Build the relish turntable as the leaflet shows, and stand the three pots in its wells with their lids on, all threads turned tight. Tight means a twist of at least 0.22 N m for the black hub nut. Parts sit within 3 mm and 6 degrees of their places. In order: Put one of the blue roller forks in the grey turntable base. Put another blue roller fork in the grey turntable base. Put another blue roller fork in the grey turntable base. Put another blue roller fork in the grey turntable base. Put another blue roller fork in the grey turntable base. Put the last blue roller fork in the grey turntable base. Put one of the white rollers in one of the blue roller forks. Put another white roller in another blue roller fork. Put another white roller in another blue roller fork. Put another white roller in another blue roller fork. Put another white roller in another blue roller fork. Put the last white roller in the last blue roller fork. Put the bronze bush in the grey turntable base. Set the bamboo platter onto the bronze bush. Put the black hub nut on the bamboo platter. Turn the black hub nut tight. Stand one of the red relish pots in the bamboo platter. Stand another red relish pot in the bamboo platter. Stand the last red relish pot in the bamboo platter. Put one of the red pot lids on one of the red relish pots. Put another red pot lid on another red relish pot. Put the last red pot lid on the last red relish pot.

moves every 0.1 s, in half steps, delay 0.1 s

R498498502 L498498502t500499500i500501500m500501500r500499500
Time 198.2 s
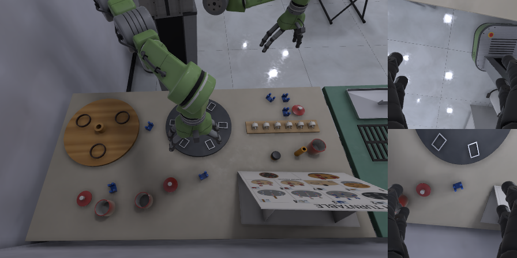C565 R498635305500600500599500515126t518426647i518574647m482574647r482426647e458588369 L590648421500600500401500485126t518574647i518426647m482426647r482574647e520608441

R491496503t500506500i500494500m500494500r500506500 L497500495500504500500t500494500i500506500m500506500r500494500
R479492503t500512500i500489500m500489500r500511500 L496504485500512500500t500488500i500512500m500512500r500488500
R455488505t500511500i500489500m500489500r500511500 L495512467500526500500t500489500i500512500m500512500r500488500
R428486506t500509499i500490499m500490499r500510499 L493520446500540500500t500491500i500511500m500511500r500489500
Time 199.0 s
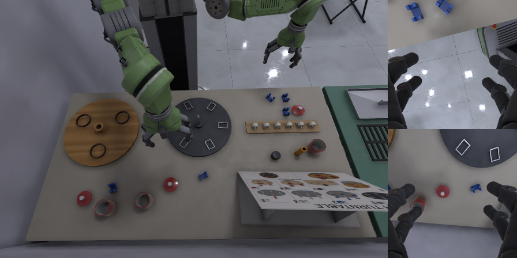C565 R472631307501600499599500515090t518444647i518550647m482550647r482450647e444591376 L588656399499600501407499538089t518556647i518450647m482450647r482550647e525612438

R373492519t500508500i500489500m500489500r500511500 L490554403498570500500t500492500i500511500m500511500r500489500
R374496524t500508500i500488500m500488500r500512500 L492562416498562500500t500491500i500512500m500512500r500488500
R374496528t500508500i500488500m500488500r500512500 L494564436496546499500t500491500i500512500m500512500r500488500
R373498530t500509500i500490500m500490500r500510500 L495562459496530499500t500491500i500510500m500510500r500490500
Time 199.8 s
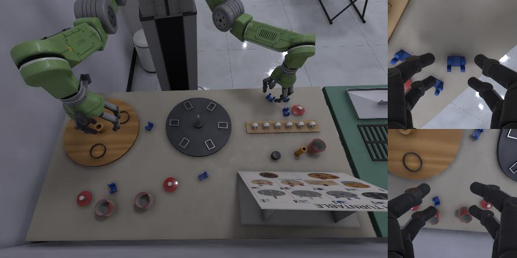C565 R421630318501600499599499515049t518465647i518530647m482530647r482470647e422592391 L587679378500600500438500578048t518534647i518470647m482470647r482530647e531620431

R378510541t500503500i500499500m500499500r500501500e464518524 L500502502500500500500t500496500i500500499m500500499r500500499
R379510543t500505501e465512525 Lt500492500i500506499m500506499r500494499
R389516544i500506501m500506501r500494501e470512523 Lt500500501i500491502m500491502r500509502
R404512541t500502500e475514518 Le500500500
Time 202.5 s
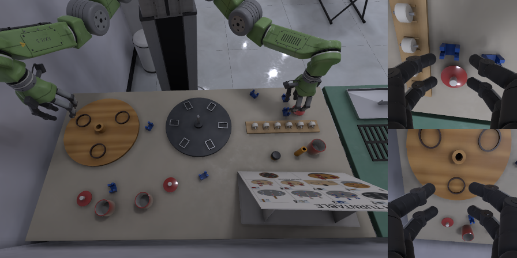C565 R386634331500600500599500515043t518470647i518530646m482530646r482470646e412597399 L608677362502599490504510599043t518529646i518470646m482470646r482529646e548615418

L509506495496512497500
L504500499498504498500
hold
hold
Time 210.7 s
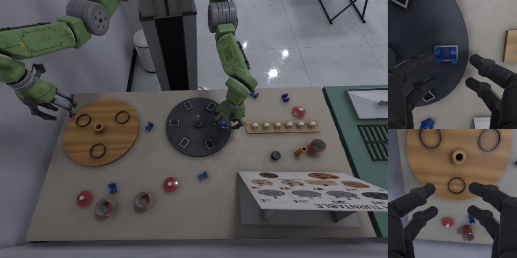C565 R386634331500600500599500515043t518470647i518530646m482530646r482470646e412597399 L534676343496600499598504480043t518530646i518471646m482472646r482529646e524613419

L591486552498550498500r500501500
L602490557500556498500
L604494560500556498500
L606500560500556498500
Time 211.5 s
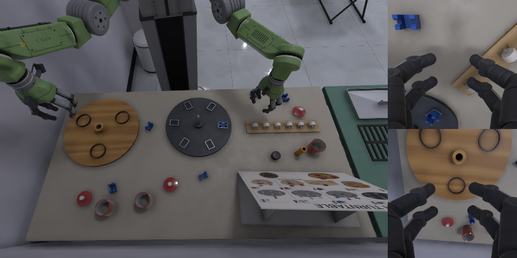C565 R386634331500600500599500515043t518470647i518530646m482530646r482470646e412597399 L576675366498600499556501417043t518530646i518471646m482471646r482530646e531609427

L604512560501558496500
L598512555500554498500
L587512549500546498500
L567512537501536496500
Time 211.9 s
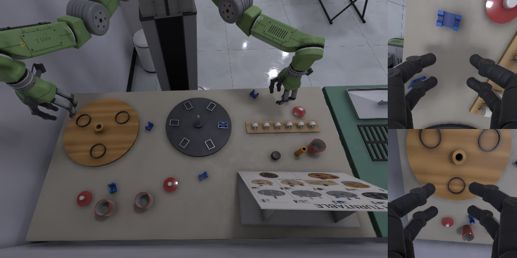C565 R386634331500600500599500515043t518470647i518530646m482530646r482470646e412597399 L595677377498600500521500402043t518530646i518471646m482471646r482530646e538607426

L544510526501524496500
L522506516500514498500
L507502507
hold
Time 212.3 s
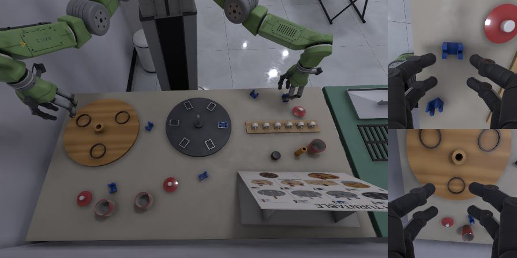C565 R386634331500600500599500515043t518470647i518530646m482530646r482470646e412597399 L602679380499600500509500400043t518530646i518471646m482471646r482530646e541607426

L500498500
hold
L500508500
L498526502
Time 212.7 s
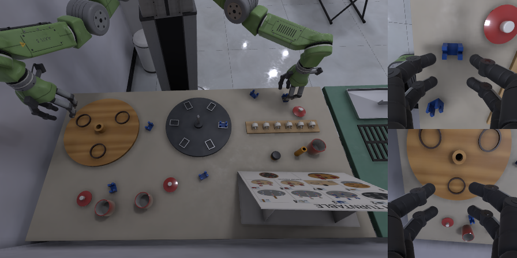C565 R386634331500600500599500515043t518470647i518530646m482530646r482470646e412597399 L602680380500600500509500400043t518530646i518471646m482471646r482530646e541607426

L496536501
L498534502
L498528502
L500524502
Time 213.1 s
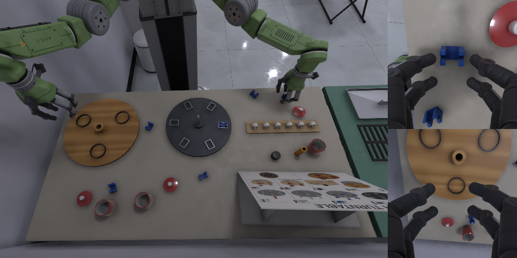C565 R386634331500600500599500515043t518470647i518530646m482530646r482470646e412597399 L601687380499600500510501400043t518530646i518471646m482471646r482530646e541610426

L500516502t500495500i500505500m500505500r500495500
L500508502t500490500i500509500m500509500
Lt500495500i500504500m500504500
Lt500495500i500504500m500504500r500496500
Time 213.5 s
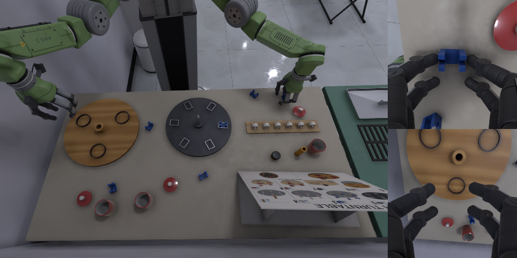C565 R386634331500600500599500515043t518470647i518530646m482530646r482470646e412597399 L602689380500600500510500400032t518523647i518476646m482477646r482525646e541611425

Lt500501500i500499500m500503500r500496500
Lr500496500
Lt500494498i500509498m500507498r500493498
Lt500486496i500519495m500515495r500485495
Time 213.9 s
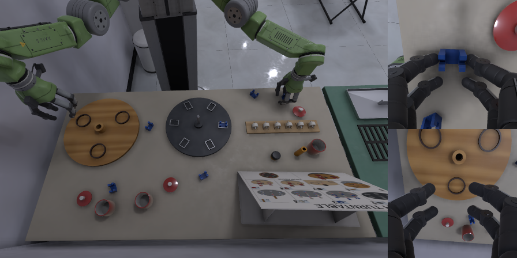C565 R386634331500600500599500515043t518470647i518530646m482530646r482470646e412597399 L602689380500600500510500400032t518523647i518476646m482480646r482520646e541611425

Lt500482494i500525491m500520492r500480492
L498498502i500523491
Li500522492m500507497r500493497
Lt500487496i500519494m500501501r500500501
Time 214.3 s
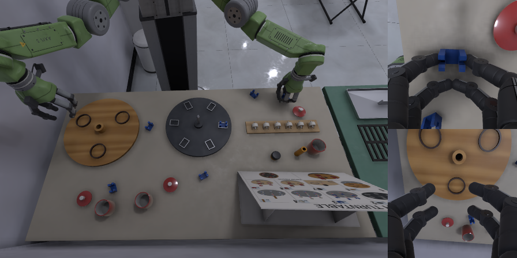C565 R386634331500600500599500515043t518470647i518530646m482530646r482470646e412597399 L601689380500600500510500400028t518522647i518477646m482494642r482507642e541611426

Lt500489497i500515496m500498502r500503502
Lt500491497i500513496m500496502r500504502
Lt500493498i500510497m500493502r500507502
L500492502t500495498i500508498m500492502r500508502
L498484502t500495499i500506498m500493502r500507502
L489478494500498500500i500508498m500497501r500503501
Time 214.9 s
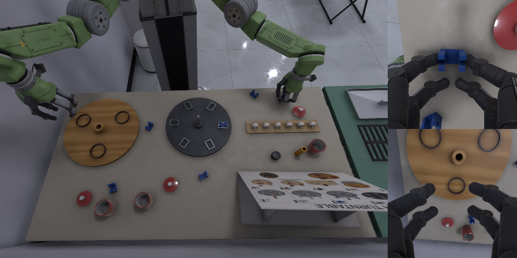C565 R386634331500600500599500515043t518470647i518530646m482530646r482470646e412597399 L601688380500600500510500400029t518522647i518477647m482487644r482515644e541611426

L476474486500492500500t500491497i500513496m500503499r500496499
L454468470500484498500t500490497i500515496m500506498r500494498
L430464456500476500500i500514496
L408460444500470500500i500513496m500502499r500498499
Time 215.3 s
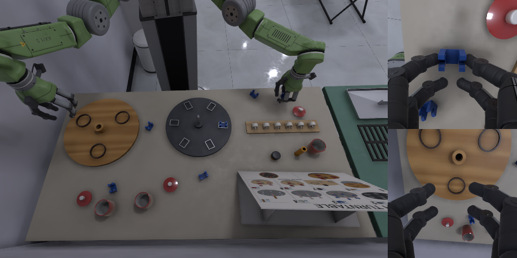C565 R386634331500600500599500515043t518470647i518530646m482530646r482470646e412597399 L595682375501600500517500402029t518522647i518477647m482489643r482512643e536610426

L392460440500464500500t500492498i500512497m500499501r500501501
L382460442500462502500t500493498i500510497m500497501r500503501
L377458447498460502500
L376458453500460502500t500494498i500508498m500497501r500504501
